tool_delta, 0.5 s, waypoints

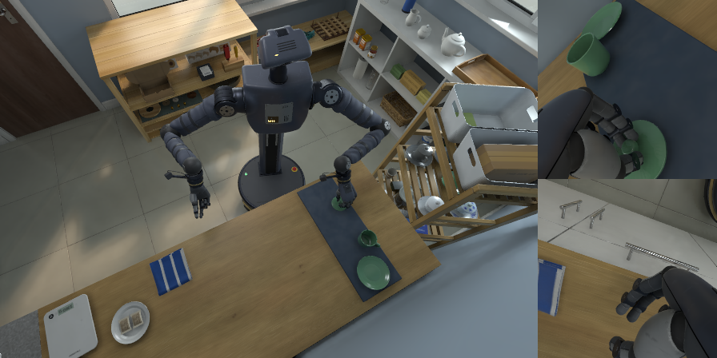R -295 1051 359, 11 33 -94, -4 94 33, 24, tips 15 27 124, 24 66 125, 6 66 126, -10 40 66, -22 39 59. L 360 1165 469, 0 100 0, -39 0 92, 11, tips 16 -34 125, 21 -60 125, 4 -60 125, -12 -54 122, -28 -56 109. Base. Camera 1201, 1 89 45, 100 -1 0

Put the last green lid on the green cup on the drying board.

R500500500500500500501t500500500i500500500m500501500r500500499l500500500 L500477435501500498489t501489497i500505498m500505498r500500500l500500500 B500500500
